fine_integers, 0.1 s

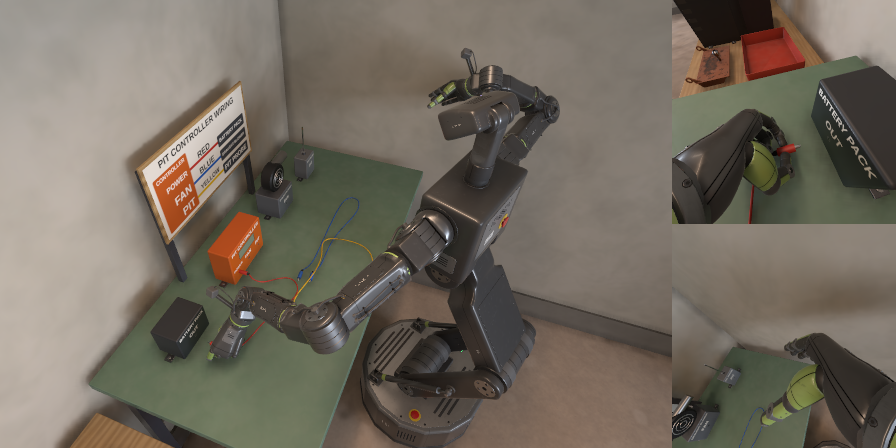R 344 -317 1249, 63 46 -62, 43 -88 -22, 96, tips 15 -12 123, 21 106 124, 4 106 125, -13 107 122, -28 104 102. L 403 644 839, 49 4 -87, 39 -90 18, 2, tips 18 -34 106, 20 -56 109, 7 -45 62, -10 -43 55, -22 -42 51. Base. Camera -262 901 1963, 46 -54 -70, -76 -65 1
34369,-31671,124929,-24917,-4429,-10903,9600,1494,-1203,12307,2112,10563,12425,394,10631,12533,-1255,10667,12163,-2815,10435,10224,40327,64405,83863,28965,6634,7723,161,1773,-3404,10646,1989,-5581,10856,673,-4548,6230,-989,-4301,5548,-2191,-4156,5093,0,0,0

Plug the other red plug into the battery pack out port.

34334,-31688,124931,-24902,-4419,-10910,9600,1492,-1200,12307,2113,10562,12425,393,10631,12533,-1256,10666,12164,-2816,10434,10224,40276,64395,83856,28975,6632,7750,0,1869,-4202,10149,2035,-4776,10381,674,-4551,6223,-1005,-4325,5605,-2149,-4152,5122,23,4,-4
